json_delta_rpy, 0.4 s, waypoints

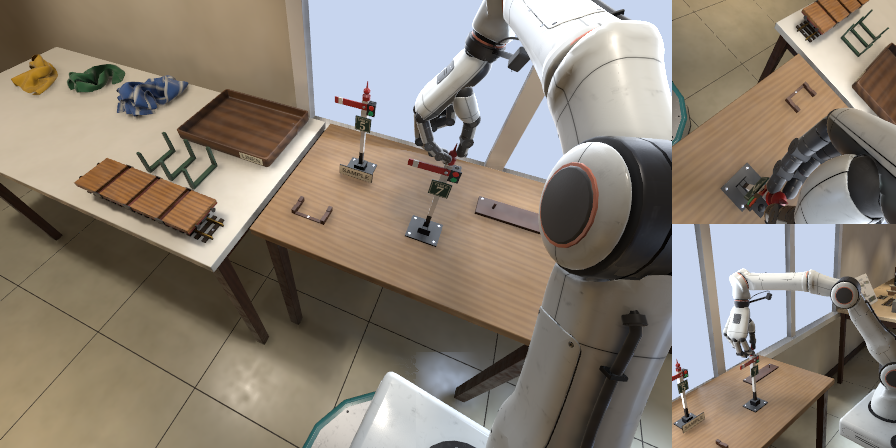R 590 261 291, 12 -41 -91, -31 85 -42, 13, tips 21 50 176, 33 81 177, 9 88 179, -14 57 90, -30 56 82. Base. Camera 5 197 738, 52 31 -80, 52 -85 0

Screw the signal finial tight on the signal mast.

{"arm": {"position": {"x": 2.2, "y": -1.4, "z": -0.2}, "rotation": {"roll": 0.3, "pitch": -1.2, "yaw": -42.7}, "grip": 0.00, "thumb": {"thumb_x": 2.9, "thumb_y": 26.2, "thumb_z": -9.9}, "index": {"index_x": -1.9, "index_y": -9.6, "index_z": -3.7}, "middle": {"middle_x": -0.7, "middle_y": -17.3, "middle_z": -7.6}, "ring": {"ring_x": -0.4, "ring_y": 1.0, "ring_z": -6.5}, "little": {"little_x": 0.2, "little_y": 1.9, "little_z": -5.5}}, "base": {"forward": 0.0, "left": 0.1, "turn_left": 0.0}}
